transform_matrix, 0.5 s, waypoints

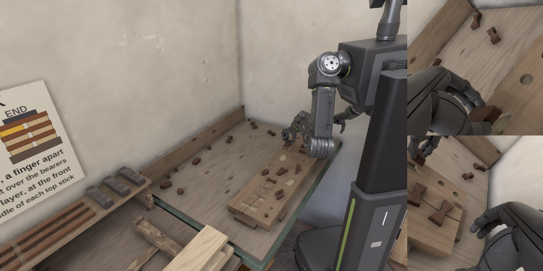R 268 -10 155, 4 2 -100, 86 50 5, 50, tips 13 8 104, 20 70 105, 5 71 106, -9 34 56, -18 33 50. L 305 229 101, 0 -1 -100, -87 -49 0, 18, tips 13 -22 104, 19 -51 105, 5 -54 105, -8 -36 47, -18 -35 43. Base. Camera -843 743 837, 88 -3 -47, -10 -99 -11
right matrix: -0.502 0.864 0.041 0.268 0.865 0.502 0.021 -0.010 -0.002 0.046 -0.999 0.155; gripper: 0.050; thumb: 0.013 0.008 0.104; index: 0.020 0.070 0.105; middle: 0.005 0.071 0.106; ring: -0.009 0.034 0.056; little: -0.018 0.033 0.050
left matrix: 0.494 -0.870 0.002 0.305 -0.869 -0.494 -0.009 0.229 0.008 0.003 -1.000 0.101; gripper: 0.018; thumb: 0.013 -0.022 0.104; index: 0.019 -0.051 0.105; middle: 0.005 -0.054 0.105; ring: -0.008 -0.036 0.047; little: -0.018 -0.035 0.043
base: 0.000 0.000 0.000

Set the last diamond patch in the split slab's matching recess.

right matrix: -0.502 0.864 0.041 0.268 0.865 0.502 0.020 -0.010 -0.003 0.046 -0.999 0.155; thumb: 0.013 0.008 0.105; index: 0.020 0.071 0.105
left matrix: 0.516 -0.856 0.002 0.300 -0.856 -0.516 -0.009 0.225 0.009 0.003 -1.000 0.090; gripper: 0.003; thumb: 0.012 -0.031 0.102; index: 0.019 -0.048 0.104; middle: 0.005 -0.048 0.103; ring: -0.008 -0.037 0.047
